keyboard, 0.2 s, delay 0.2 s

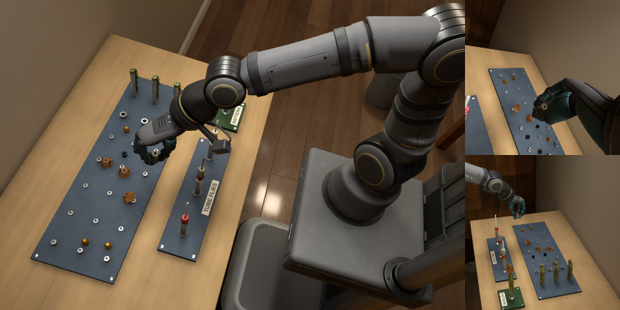R -41 630 380, -1 100 1, -98 -1 -18, 4, tips 12 30 105, 20 47 105, 5 48 105. Base. Camera 802, 14 84 53, 99 -16 0

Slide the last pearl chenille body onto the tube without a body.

> d18 f1 s21 x4
